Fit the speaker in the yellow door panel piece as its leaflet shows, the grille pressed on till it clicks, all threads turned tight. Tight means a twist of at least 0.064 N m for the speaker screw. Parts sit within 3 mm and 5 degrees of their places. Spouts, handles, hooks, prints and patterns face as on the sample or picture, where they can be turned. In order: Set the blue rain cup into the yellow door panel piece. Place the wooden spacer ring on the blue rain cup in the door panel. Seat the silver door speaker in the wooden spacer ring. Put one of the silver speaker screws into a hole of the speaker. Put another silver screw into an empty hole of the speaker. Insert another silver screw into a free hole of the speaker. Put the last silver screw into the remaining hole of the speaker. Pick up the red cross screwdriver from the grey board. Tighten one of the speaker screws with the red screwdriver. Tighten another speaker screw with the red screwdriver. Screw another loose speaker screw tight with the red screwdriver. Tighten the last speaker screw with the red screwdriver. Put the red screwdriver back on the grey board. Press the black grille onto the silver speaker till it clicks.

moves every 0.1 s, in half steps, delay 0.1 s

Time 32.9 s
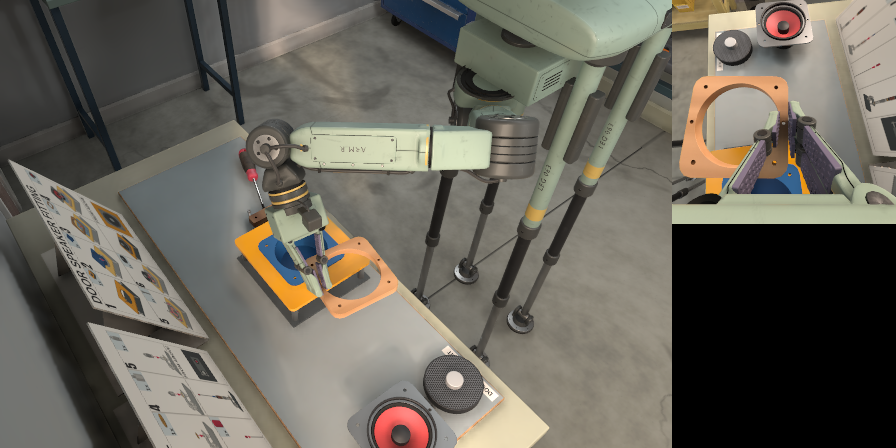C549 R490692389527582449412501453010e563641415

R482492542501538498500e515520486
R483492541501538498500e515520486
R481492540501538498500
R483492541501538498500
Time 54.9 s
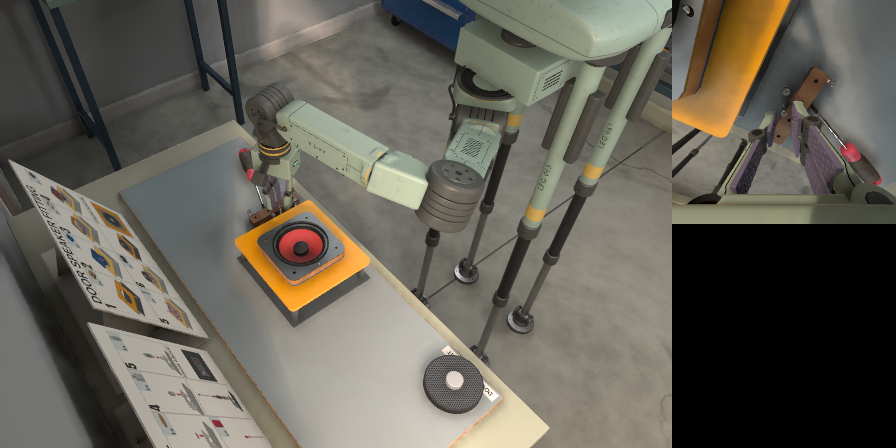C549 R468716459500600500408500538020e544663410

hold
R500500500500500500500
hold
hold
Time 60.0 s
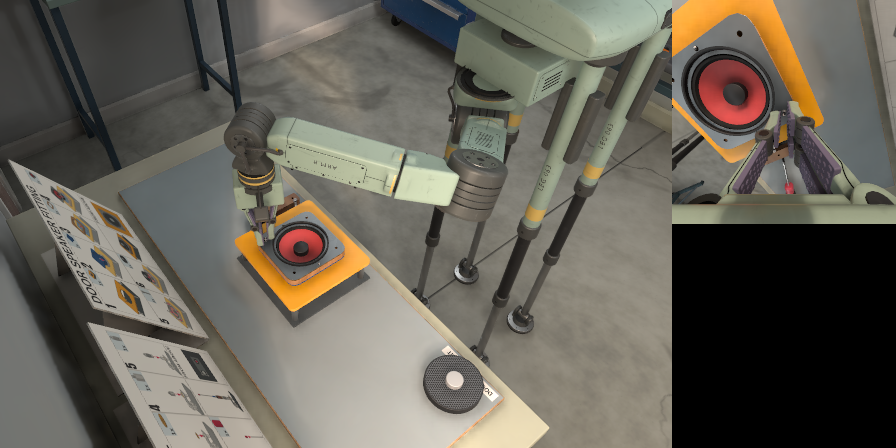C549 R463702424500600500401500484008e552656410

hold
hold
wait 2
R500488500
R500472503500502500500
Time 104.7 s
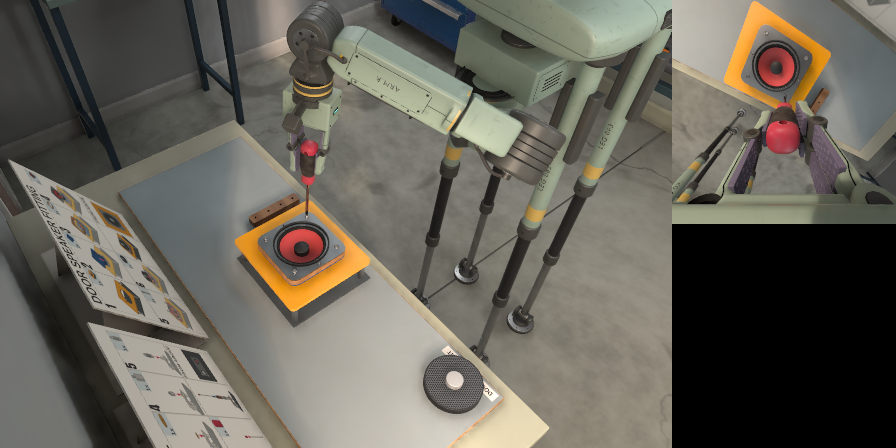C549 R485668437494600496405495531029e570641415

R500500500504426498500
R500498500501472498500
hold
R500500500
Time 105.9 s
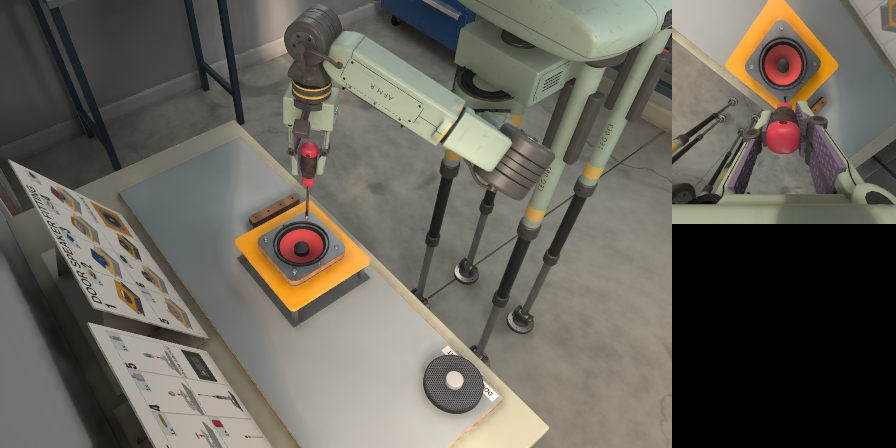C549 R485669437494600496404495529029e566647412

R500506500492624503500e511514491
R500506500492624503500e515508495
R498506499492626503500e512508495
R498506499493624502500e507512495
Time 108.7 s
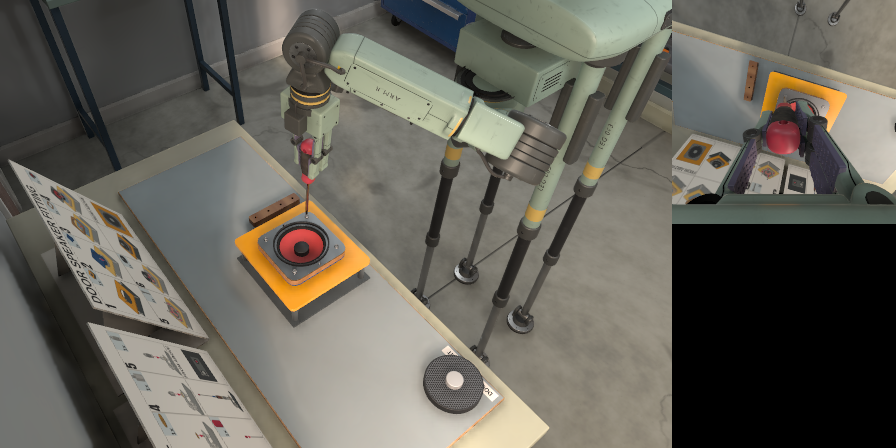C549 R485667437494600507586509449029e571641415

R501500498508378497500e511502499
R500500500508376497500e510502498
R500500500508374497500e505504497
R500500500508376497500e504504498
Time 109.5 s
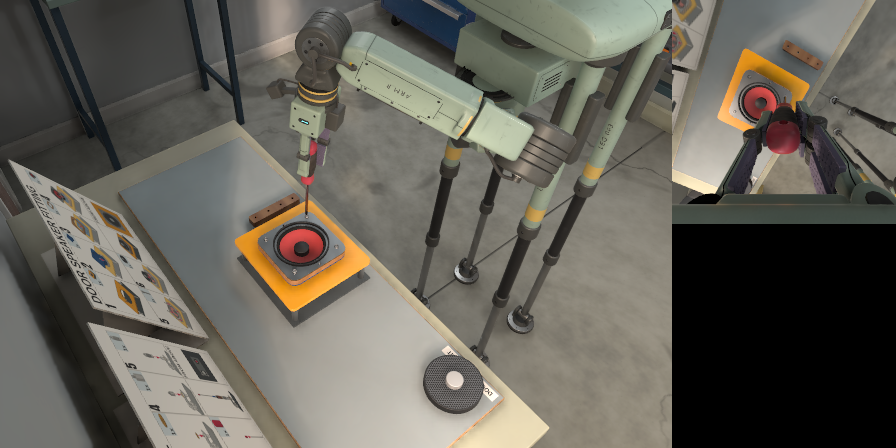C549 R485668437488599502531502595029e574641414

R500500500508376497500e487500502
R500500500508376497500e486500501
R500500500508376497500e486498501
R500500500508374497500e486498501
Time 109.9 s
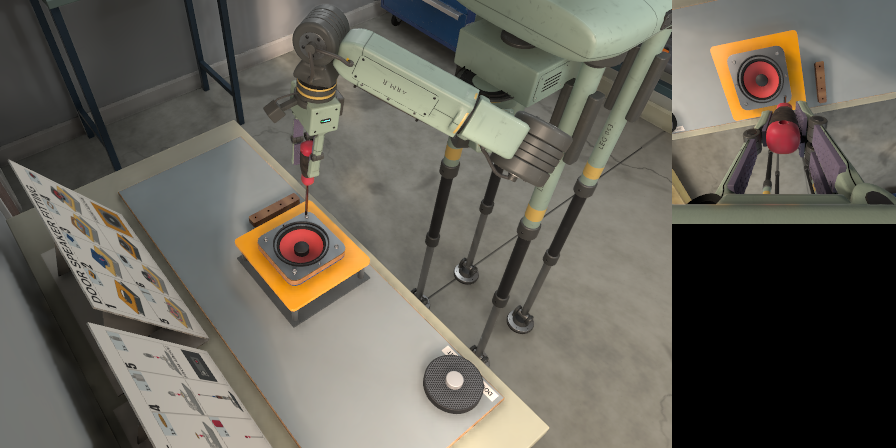C549 R485668437490599498446496584029e572641414

R500500500508376497500e489494504
R500500500508376497500e489496504
R500500500507384498500e490494505
R500500500504426498500
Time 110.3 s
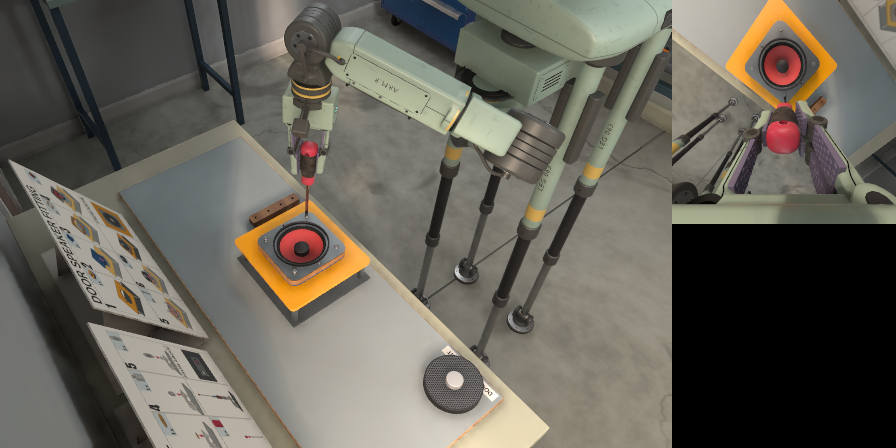C549 R485668437495600497400495509029e569640415

Re497500500
hold
R500500500500500500500
hold
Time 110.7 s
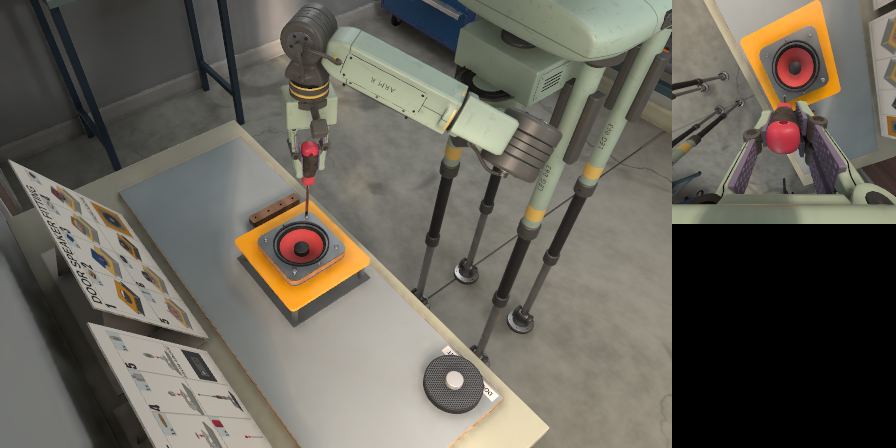C549 R485668437496600497403496476029e569640415

R500500503
R499506502
R499510502500508500500
R500508500499548502500
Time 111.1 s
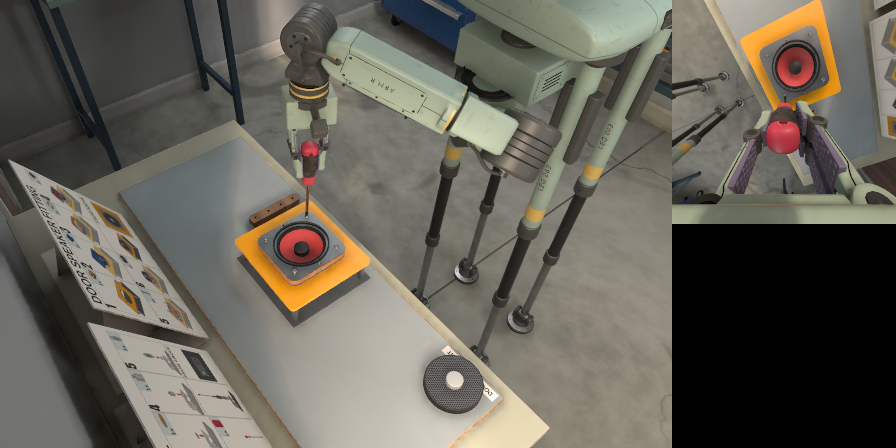C549 R485669437497600497403496476029e568640415

R500504500495592503500
R500504500492618503500
R499504502492624503500e490544478
R500504500493626502500e498532485
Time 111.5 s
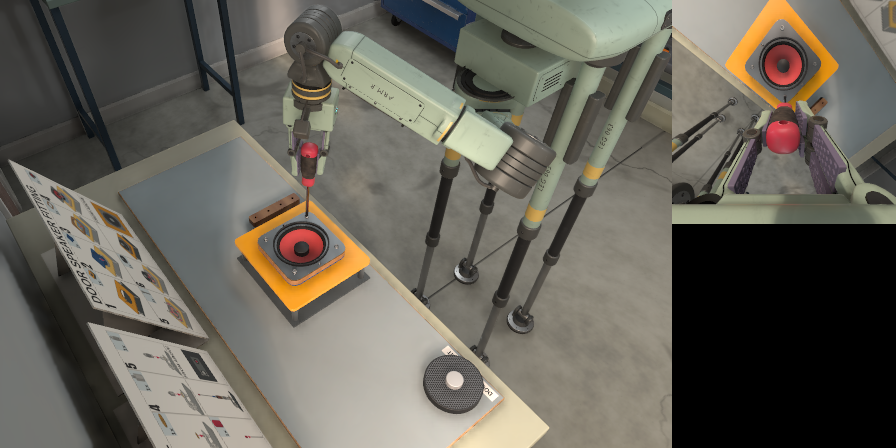C549 R485669437494600496404495529029e566647412

R500504500495624503500e508516491
R500504500493626505500e515508495
R499504502492622503500e507514492
R499504502493622502500e502514494
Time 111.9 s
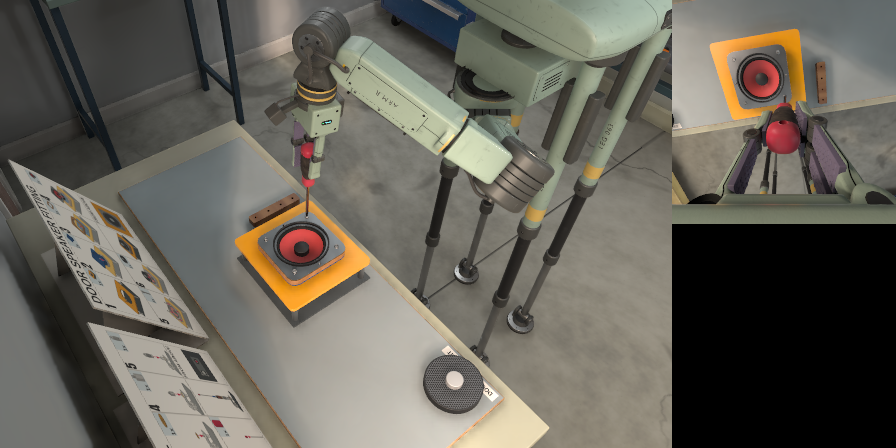C549 R486669437489599498463498593029e567650410

R498504499493622502500e504510495
R500504500495624503500e502512494
R500504500493624505500e501510496
R499504502492626503500e501502498
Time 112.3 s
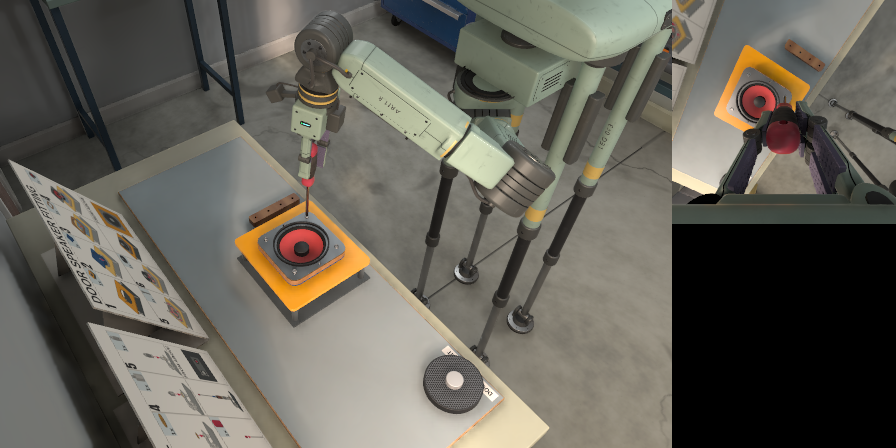C549 R486669437488599502546503589029e568652409

R499504502493622502500e502496501
R499504502493626502500e494500500
R500504500493624502500e492502501
R500504500493626502500e493498502
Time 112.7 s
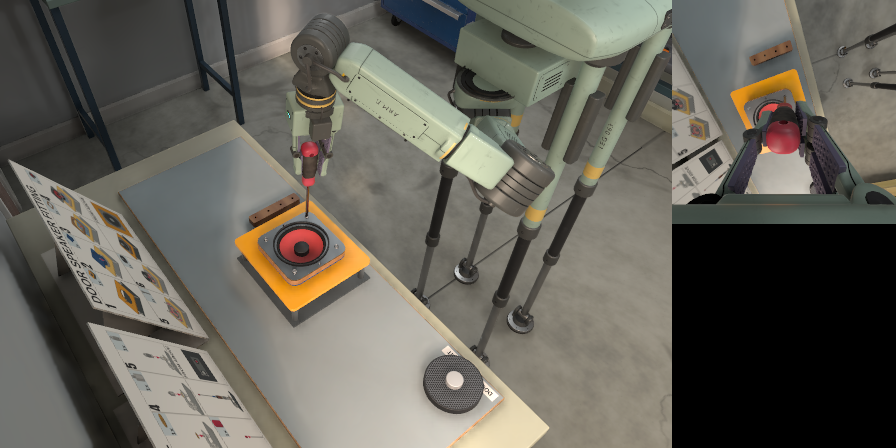C549 R486669437490599506598508520029e567652409

R500506500493626502500e490498502
R499506502493624502500e487498502
R497506500493624502500e490496502
R499506502493624502500e487504499
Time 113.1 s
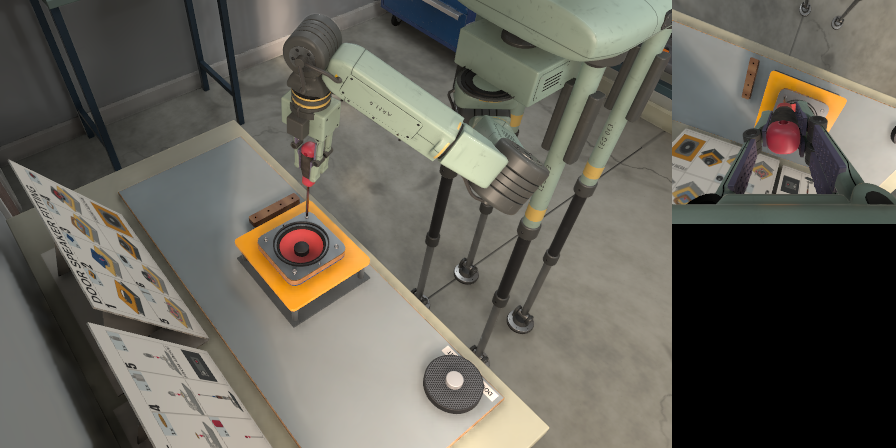C549 R486669437495600507577508437029e565651410

R500506500495618503500e492502501
R500506500496576502500
hold
hold
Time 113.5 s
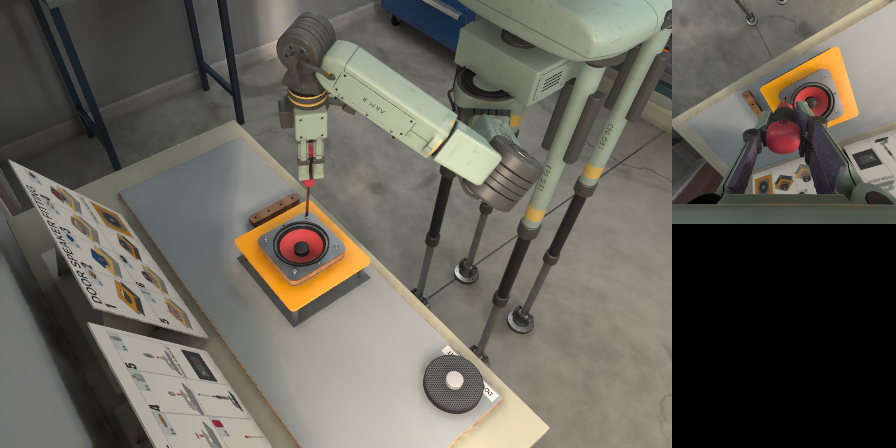C549 R486669437498600504513505401029e563651410

hold
R500496500504460498500e515480508
R500486500507418498500
R500486500507392498500
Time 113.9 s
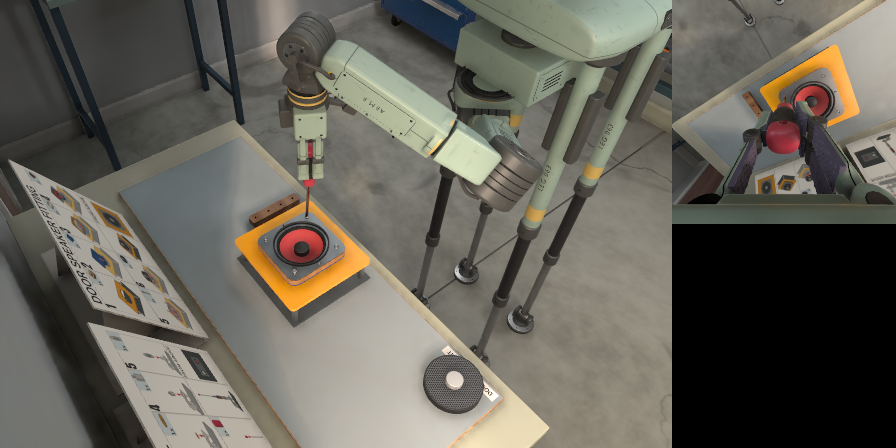C549 R485669437498600505521505402029e564649411

R500492500507380498500e541450526
R500500500508376497500e534470516
R500500500510376498500e518498500
R500500500510376498500e514506496
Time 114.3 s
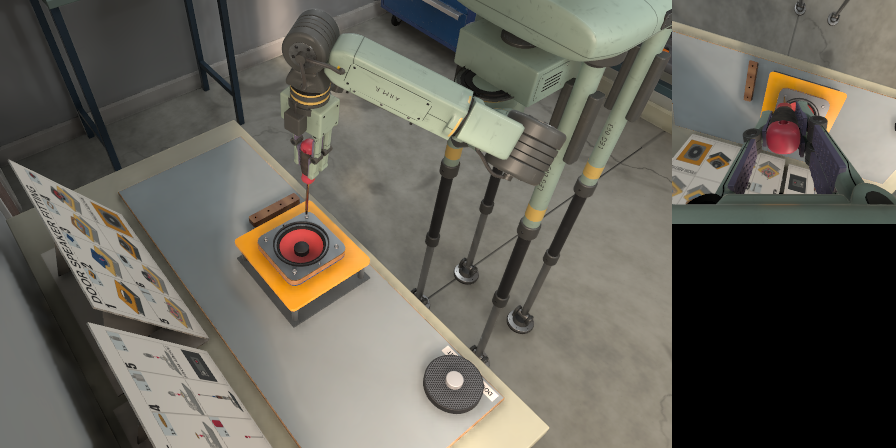C549 R485667437495600507586508449029e571641415

R501500498508376497500e514502499
R502498501508376497500e511500499
R499498502508376497500e507502498
R500500500508374497500e503504497
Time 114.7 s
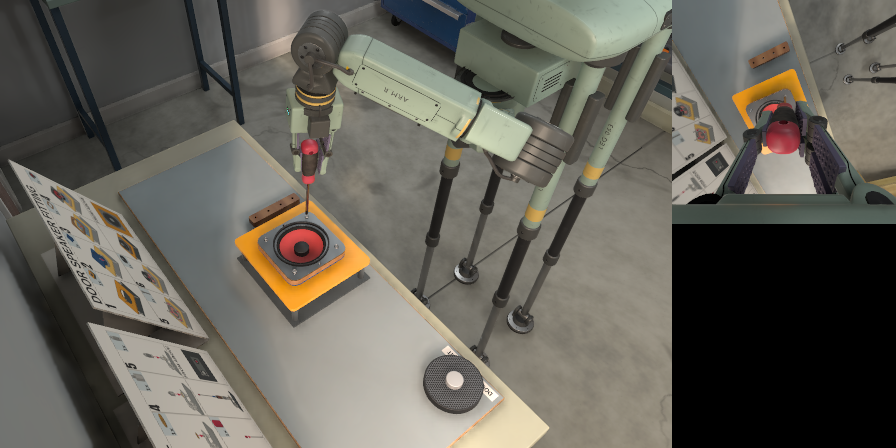C549 R485668437490599506593508535029e573642414

R500502500508376497500e503500500
R500500500508376497500e502496501
R500500500508376497500e499496502
R500500500508378497500e493498502
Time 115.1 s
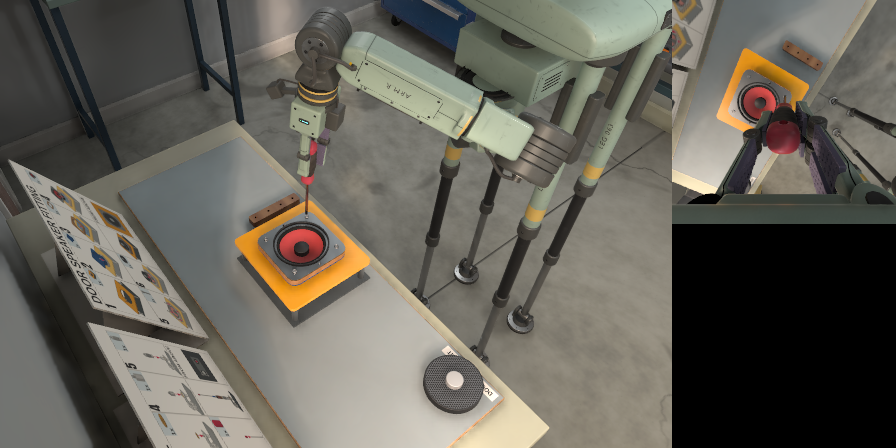C549 R485668437488599502530502595029e574641414

R500500500508374497500e490500502
R500500500508374497500e487502499
R500500500508374497500e486498501
R500500500508376497500e486498501
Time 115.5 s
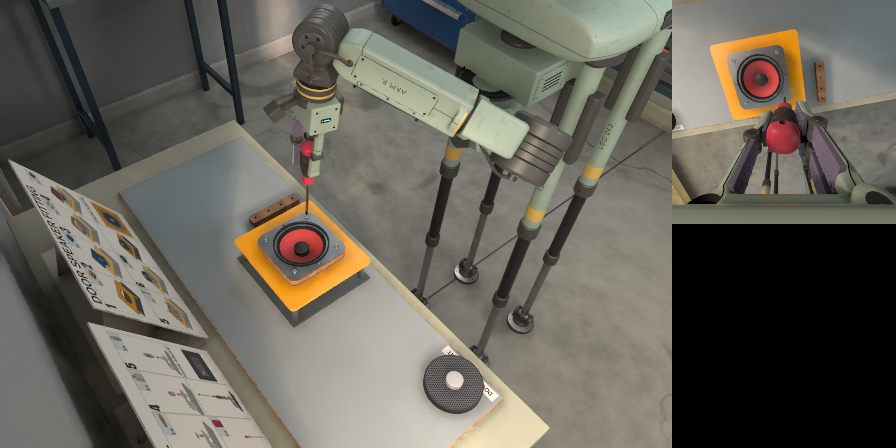C549 R485668437490599498445496584029e572641414

R500500500508376497500e490494505
R500500500508374497500e489496504
R500500500507384498500e492494503
R500500500504426498500
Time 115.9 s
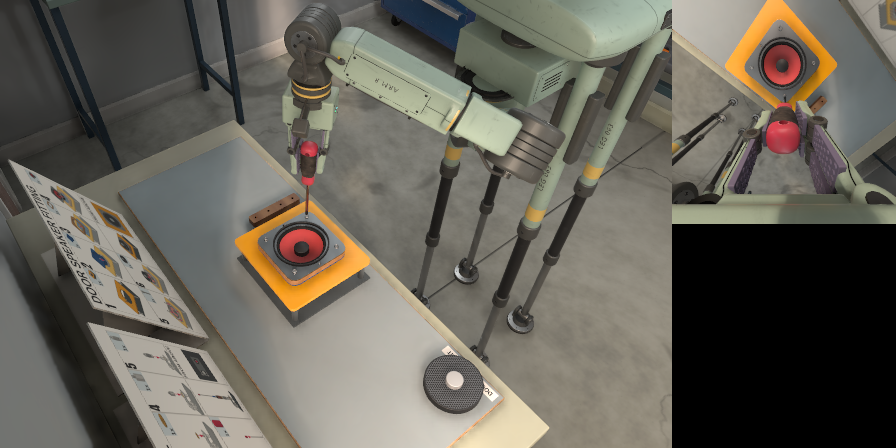C549 R485668437495600497401495509029e569640415

R500500500501468498500e496498502
hold
hold
R500504500
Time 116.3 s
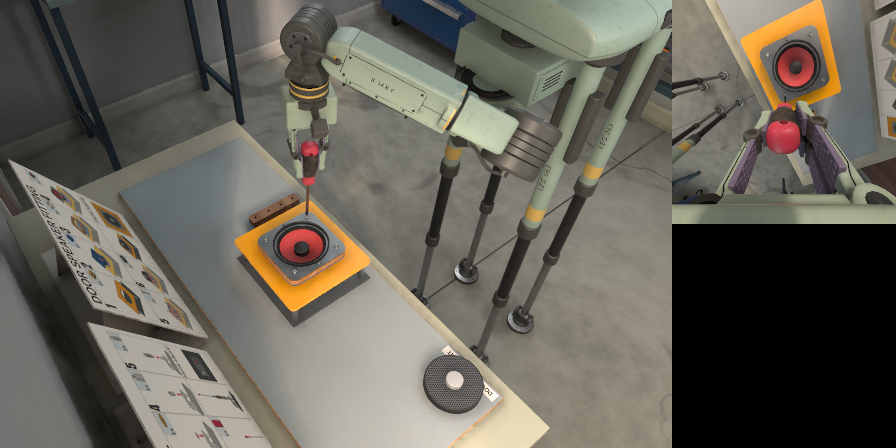C549 R485668437497600497403496475029e569640415

R500508500500508500500
R500508500497550503500
R500504500495594503500
R500502500492616503500
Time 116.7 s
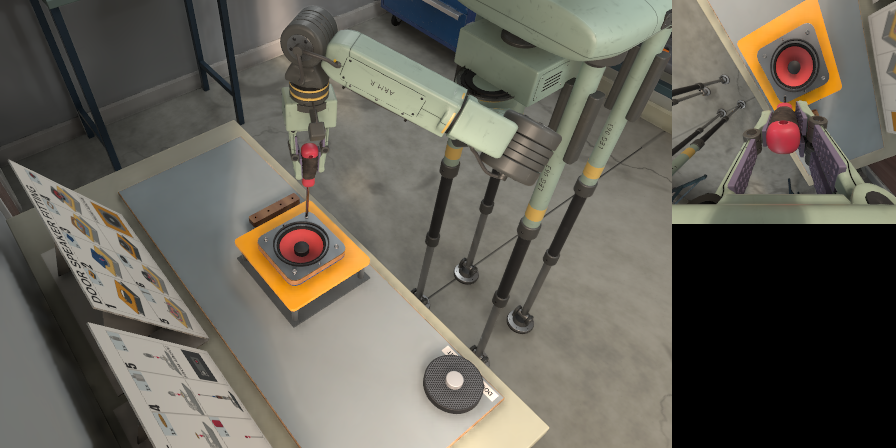C549 R485669437496600497401496489029e568642414

R500502500492622503500e489542480
R500504500492624503500e498530485
R500504500492622503500e509514492
R500504500492624503500e508512494
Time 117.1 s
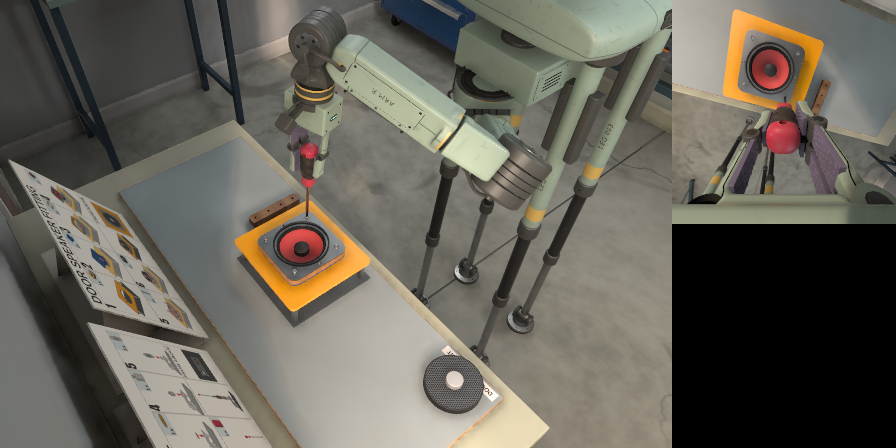C549 R486669437491600497426496567029e566650410

R498504499493622502500e504516493
R498504499493624502500e507510495
R500504500492624503500e507504498
R500504500492624503500e503508497
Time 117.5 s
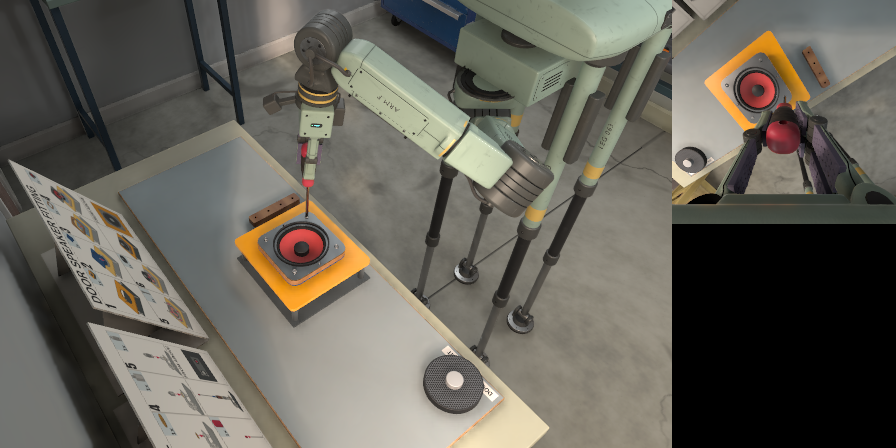C549 R485669437488599500506500600029e567652409

R500504500492622503500e497506497
R497504500492622503500e498502499
R499504502492624503500e496502499
R497504500492626503500e494500500
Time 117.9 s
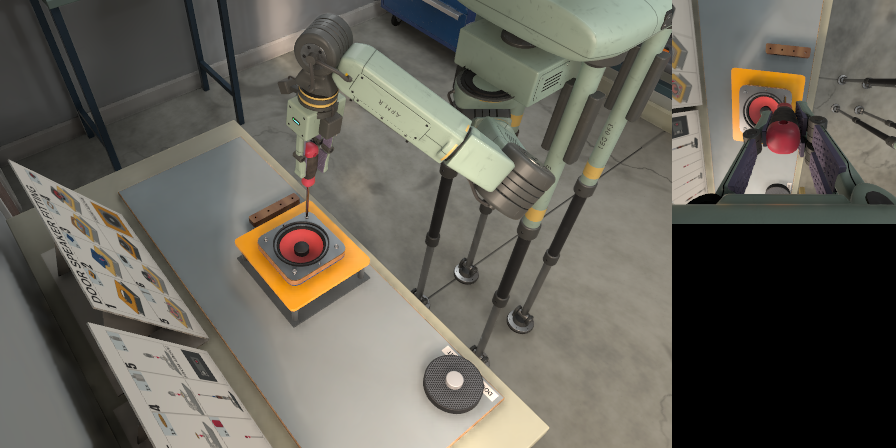C549 R486669437488599505580506560029e568653408

R498504499492624503500e495496503
R498504499492624503500e496492505
R500504500492624503500e492496503
R499504502492624503500e487498502
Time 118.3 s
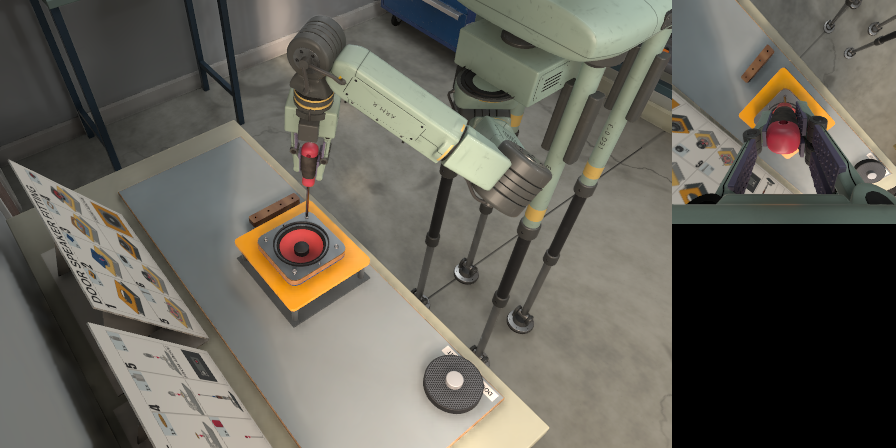C549 R486669437493599508597509476029e566652409

R499504502492624503500e492494503
R499504502492624503500e484504500
R500504500492616503500e489502501
R498504499496576502500e497496503
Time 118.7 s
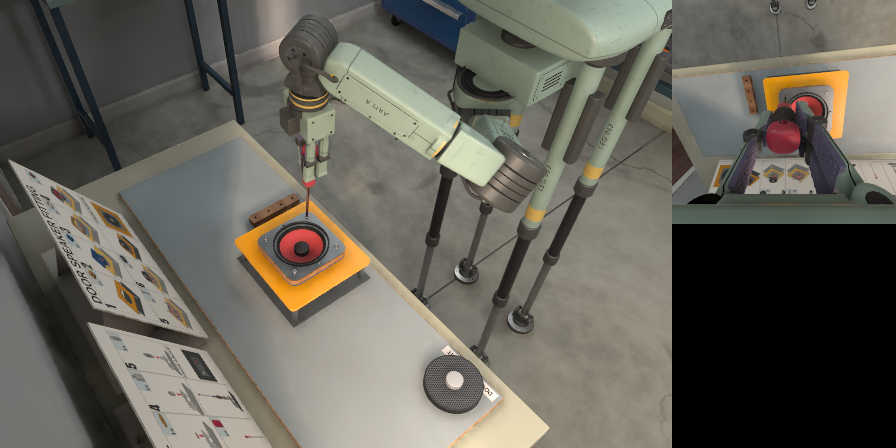C549 R486669437497600506543507410029e564651410

hold
hold
R499504502
R499502502500494500500
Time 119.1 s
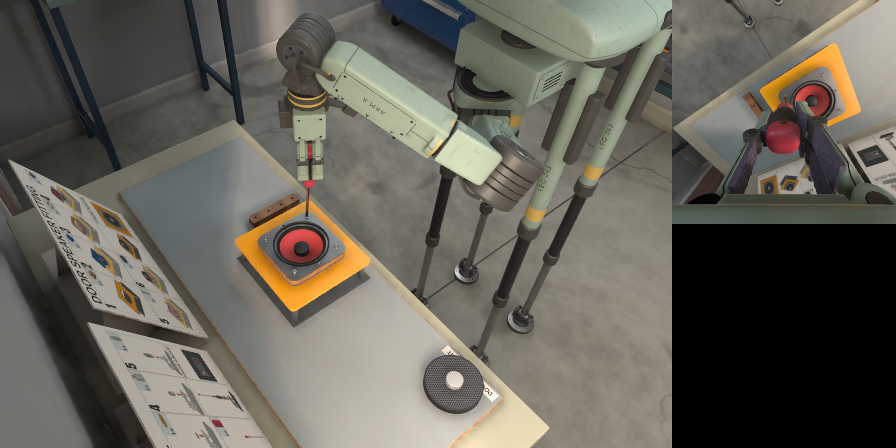C549 R486669437498600505510505401029e563651410

R499494502503460500500
R500486500506420500500
R500486500507394498500e537452522
R503492500508382497500e540456521
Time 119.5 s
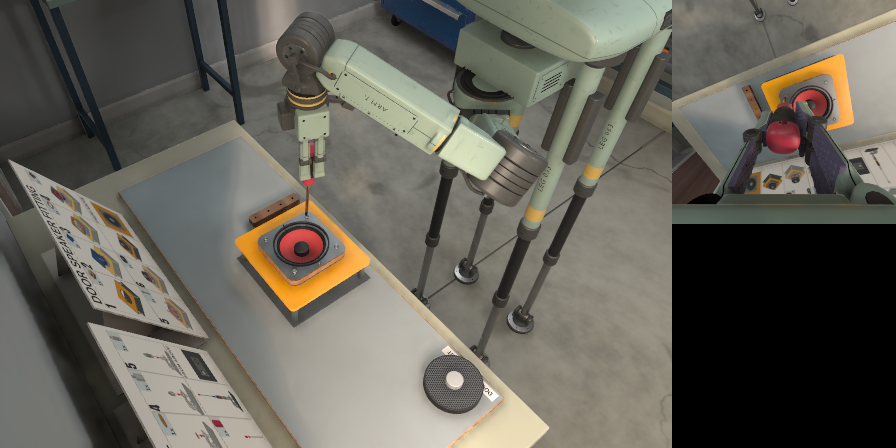C549 R485668437497600506538507408029e565647412

R500498500510376498500e532474512
R500500500510376498500e520496501
R500500500508374497500e511506496
R500500500508376497500e513502498
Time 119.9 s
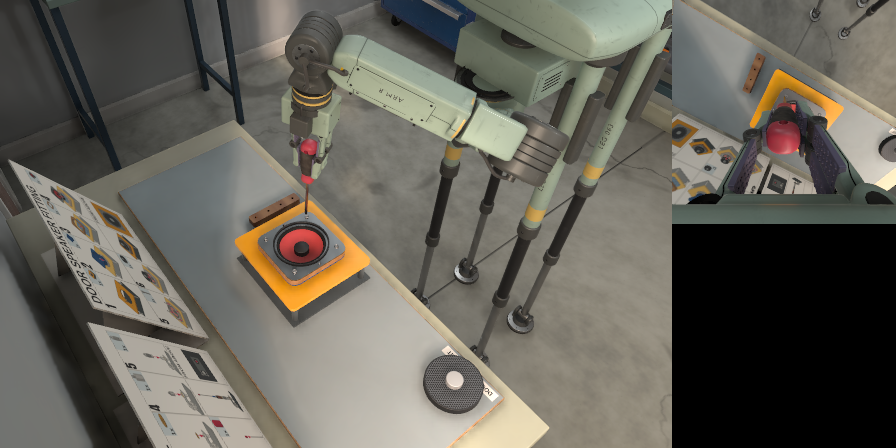C549 R485667437493599508595510469029e572641414

R500500500508374497500e513498501
R500500500508376497500e508500499
R500500500508374497500e504504498
R500500500508374497500e500504497
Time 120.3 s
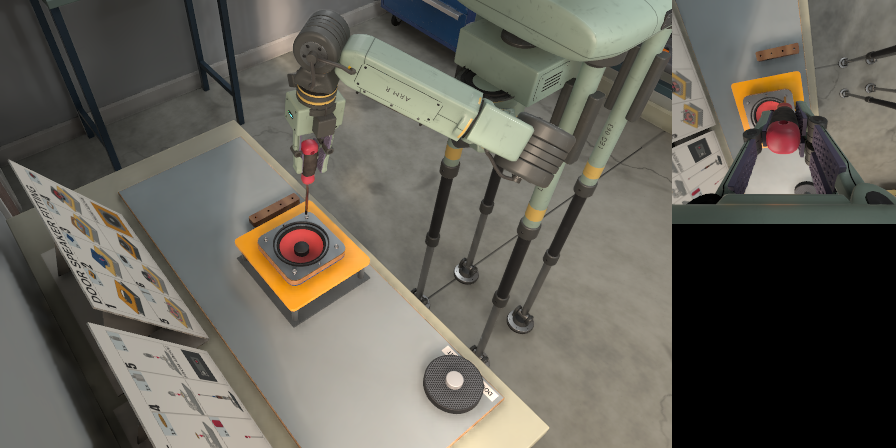C549 R485668437489599505584507555029e574642414

R500500500510374498500e502498501
R502500501510376498500e500494503
R500500500508376497500e495494503
R500500500508374497500e487498502
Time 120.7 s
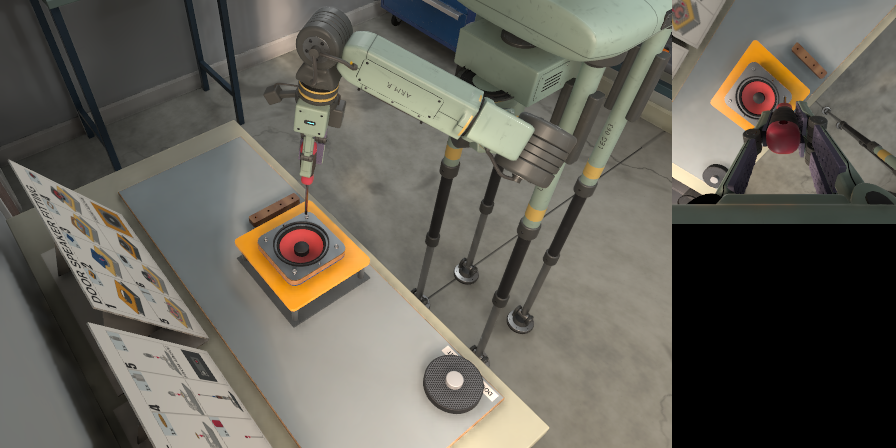C549 R485668437487599501509500600029e574641414

R500500500508374497500e486500501
R500500500508374497500e483504498
R500500500508376497500e486498501
R500500500510376498500e490492505
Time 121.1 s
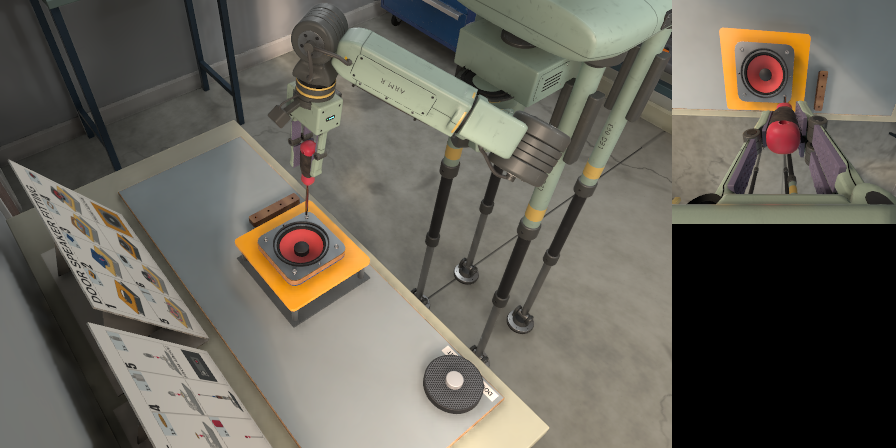C549 R485668437491600497428496569029e571641414

R500500500510378498500e490494505
R500500500508384497500e490494505
R500500500505426497500
Re497498500
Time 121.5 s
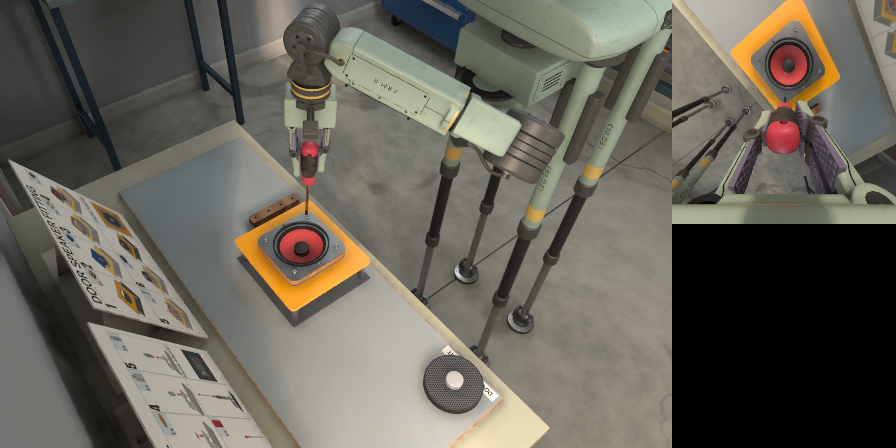C549 R485668437496600497401495488029e569640415

hold
R500500500500500500500
hold
R500500500
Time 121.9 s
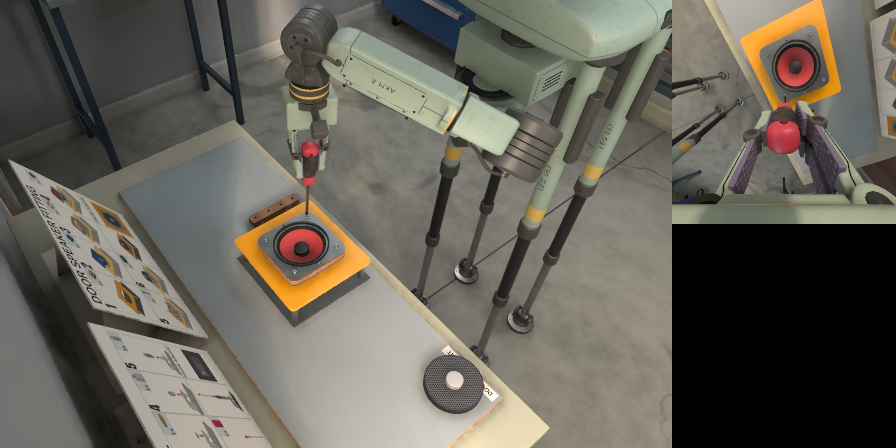C549 R485668437496600498403496476029e569640415

R500506500
R500512500499508502500
R500510500496548502500
R499504502495594503500
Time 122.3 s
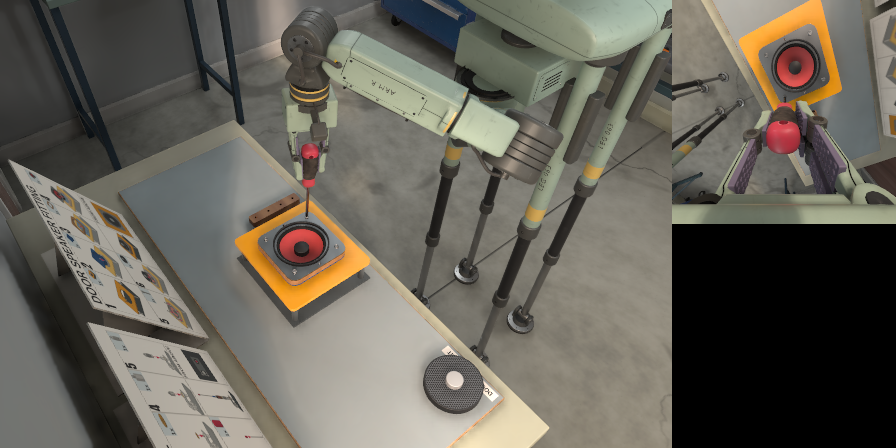C549 R485669437496600497402496481029e569641415

R499504502492618503500
R499504502492622503500e487544478
R500504500492622503500e493536483
R498504499493622502500e505520491
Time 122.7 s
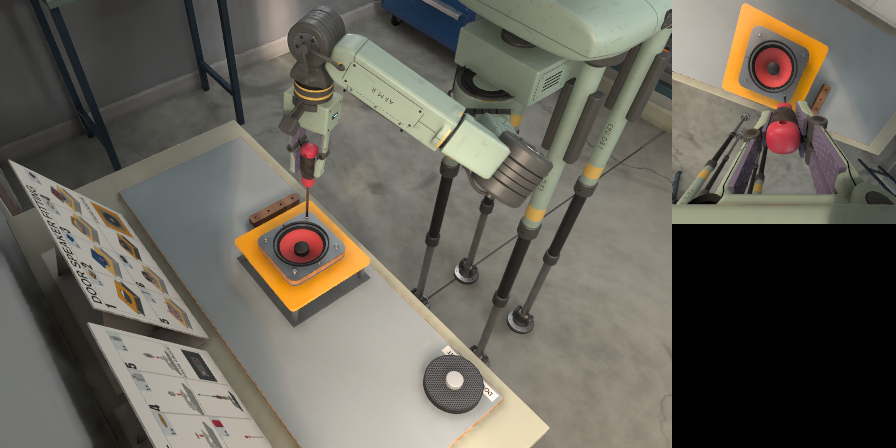C549 R485669437492600496419495559029e566649411

R498504499493626502500e511512494
R498504499492626503500e508510494
R500504500492622503500e510508495
R500504500492622503500e510504498
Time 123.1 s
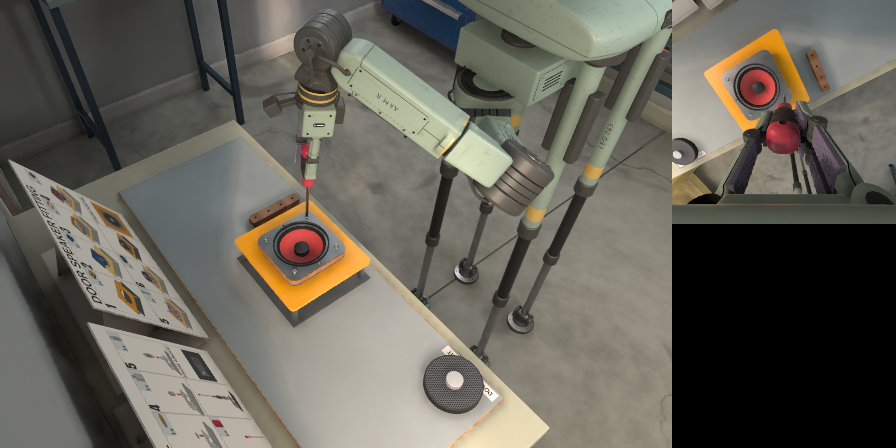C549 R486669437488599500495500600029e567652409

R500504500492622503500e503508497
R498504499492624503500e500508497
R497504500492626503500e498502499
R497504500492624503500e496502499
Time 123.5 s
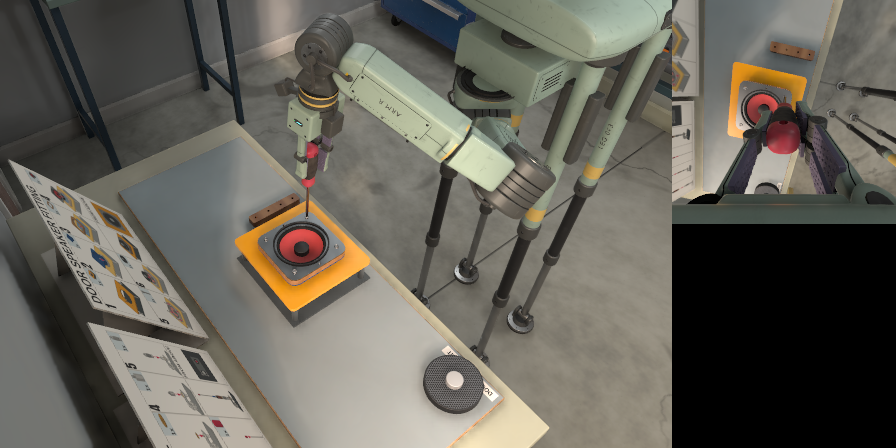C549 R486669437488599505573505568029e568653409

R499504502492626503500e490504499
R497504500492624503500e493500502
R500504500492624503500e493496502
R499504502492622503500e493496502
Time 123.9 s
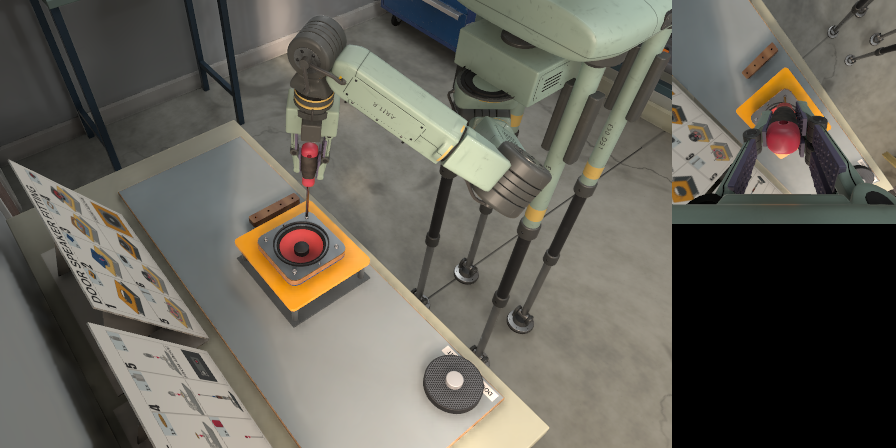C549 R486669437492599508599509486029e566653409

R499504502492622503500e492494503
R497504500492626503500e492490506
R497504500492624503500e486504501
R499504502492618503500
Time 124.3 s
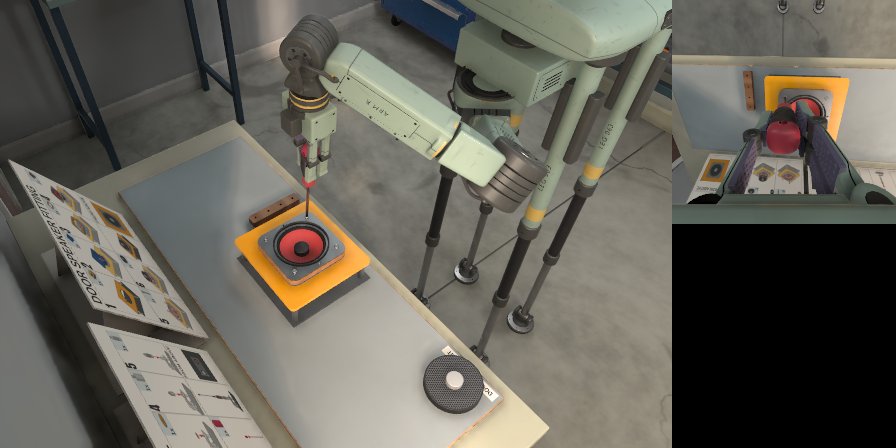C549 R485669437497600506553507415029e564651410

R500504500496576502500e482522493
R498504499499530502500
R498504499502506501500
hold
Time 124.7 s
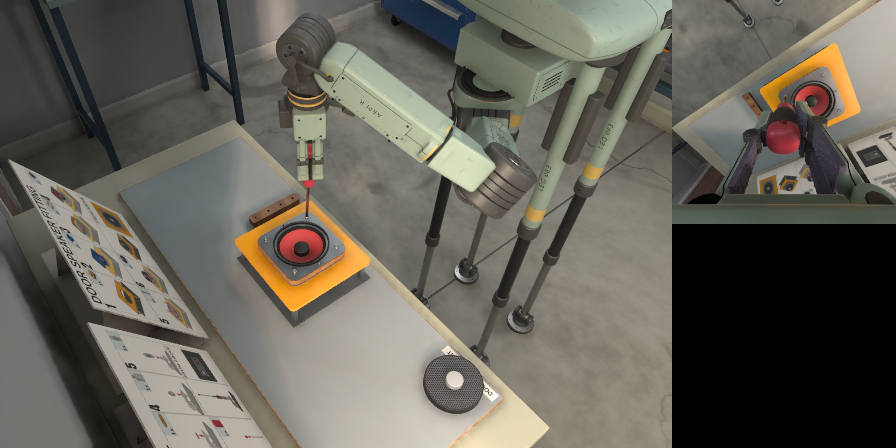C549 R486669437498600504511504401029e561653409

R499502502500494500500
R499494502503460500500
R500486500506420500500
R500486500508394499500e538454517
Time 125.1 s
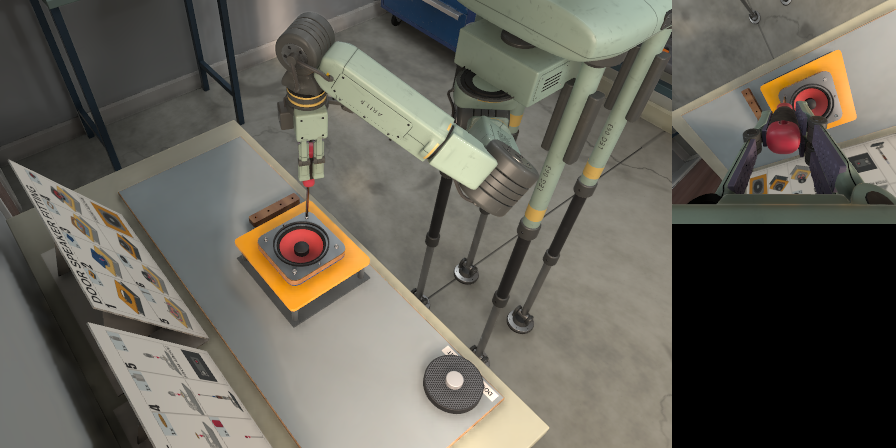C549 R485669437498600505529506405029e562652410

R502494501507382498500e545450521
R503500500508378497500
R500500500510376498500e532472515
R500498500510376498500e519494503
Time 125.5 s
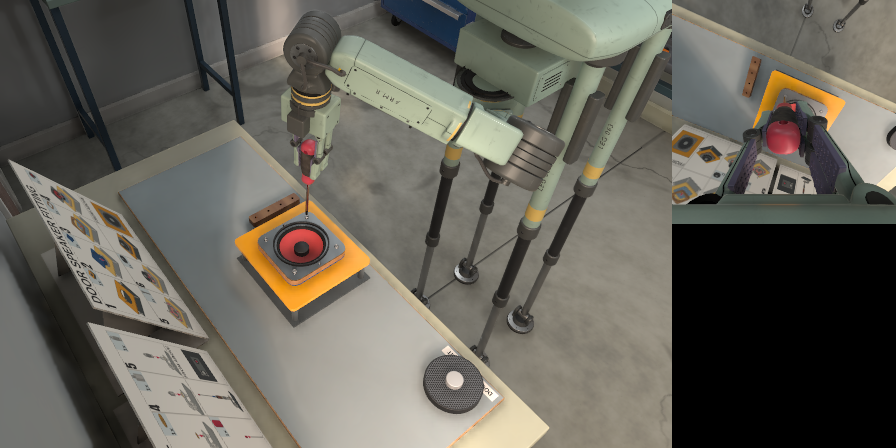C549 R486668437494600507591509459029e570643413

R500500500508376497500e510506495
R500500500508376497500e511500499
R500500500508378497500e511496502
R500500500508376497500e507500501
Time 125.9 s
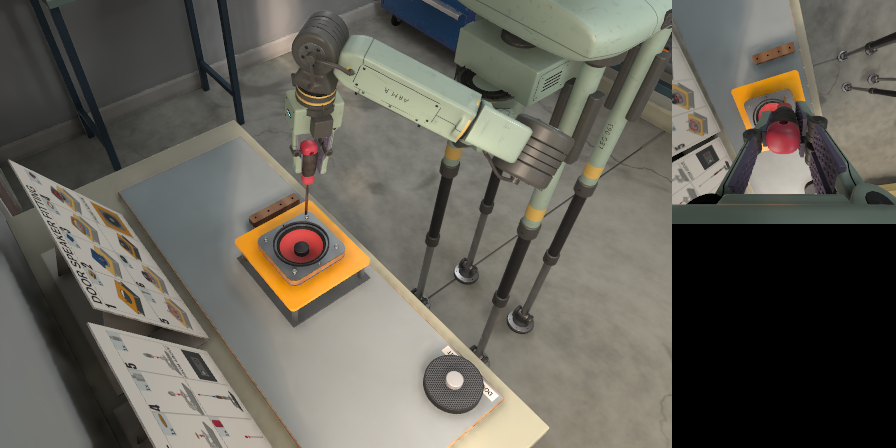C549 R485668437489599506588507546029e573642414

R500500500508376497500e501504498
R500500500510376498500e497506497
R500500500510374498500e494504498
R500500500508376497500e496492505
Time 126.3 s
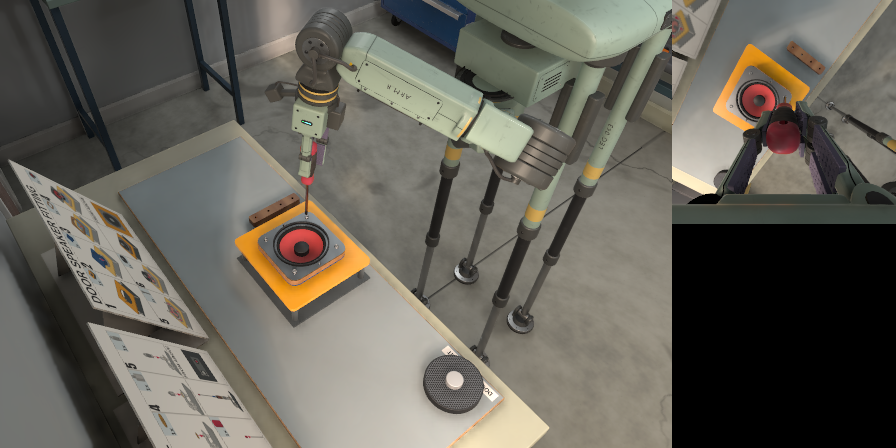C549 R485668437487599502519501598029e574642414

R500500500508378497500e493490505
R500500500508378497500e487496502
R500500500508376497500e483504498
R500500500508374497500e485498502
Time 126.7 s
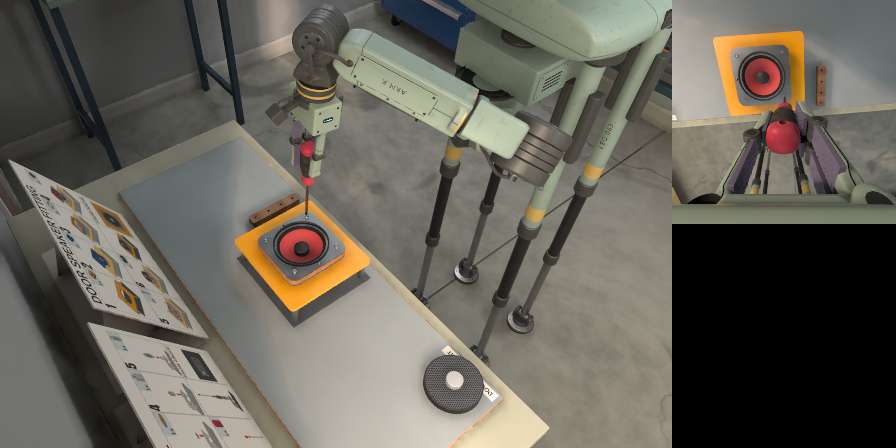C549 R485668437490599497436496577029e572641414

R500500500508374497500e487496502
R500500500508376497500e489496504
R500500500508384497500e486504498
R500500500504426498500e488508495
